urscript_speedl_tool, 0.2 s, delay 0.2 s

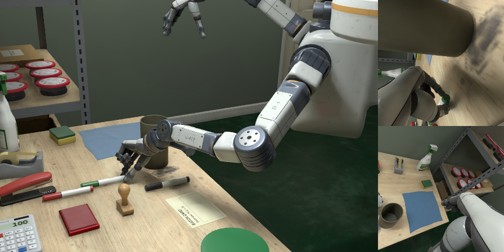R -11 224 1290, 0 100 0, -95 0 32, 96, tips 15 -12 123, 21 106 124, 4 106 125, -13 107 122, -28 104 102. L -178 608 1099, -53 81 -24, 42 1 -91, 6, tips 15 -31 125, 15 -61 126, 6 -43 75, -10 -40 66, -22 -39 60. Camera 624, 1 38 93, 100 -2 0

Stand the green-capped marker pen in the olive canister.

speedl(in_tool([0.000, 0.000, 0.000, 0.00, 0.00, 0.00]), a=5) # right
rq_move(0) # right
set_thumb([0.000, 0.000, 0.000]) # right
set_index([0.000, 0.000, 0.000]) # right
set_middle([0.000, 0.000, 0.000]) # right
set_ring([0.000, 0.000, 0.000]) # right
set_little([0.000, 0.000, 0.000]) # right
speedl(in_tool([-0.002, -0.001, -0.003, 0.00, 0.00, 0.00]), a=5) # left
rq_move(255) # left
set_thumb([0.003, -0.044, -0.020]) # left
set_index([0.008, 0.041, -0.021]) # left
set_middle([0.001, 0.003, -0.009]) # left
set_ring([0.000, -0.002, -0.016]) # left
set_little([0.004, 0.000, -0.010]) # left
